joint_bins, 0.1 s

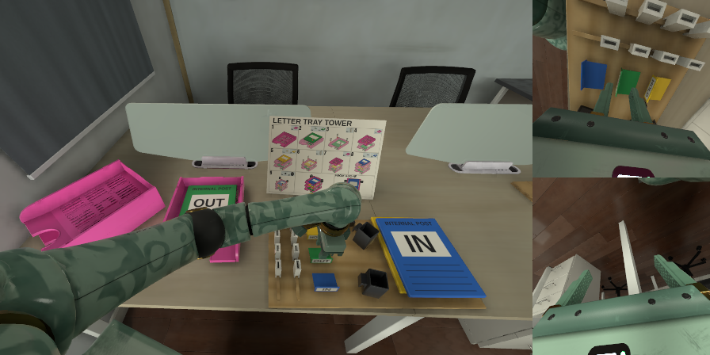R joints -45 -3 19 122 39 -59 -8, 169 -327 725, 41 0 -91, -2 100 -1, 110. L joints 55 1 -66 73 82 -118 30, 463 -17 845, 2 2 -100, 94 34 2, 30. Torso joints 364. Base. Head 20 44. Camera 134 28 1404, 68 25 -69, 34 -94 0

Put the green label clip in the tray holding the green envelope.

128 128 128 128 128 128 128 255 128 127 128 126 127 129 127 69 128 128 128 128 128 128
